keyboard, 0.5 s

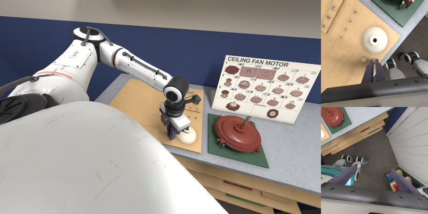R 401 94 -236, 0 100 0, 65 0 -76, 128. L 48 474 279, 0 100 0, 49 0 -87, 9. Base. Head 49 46. Camera 525, 0 72 70, 100 0 0

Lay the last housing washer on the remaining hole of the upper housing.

L> d78 r73 s1 x3
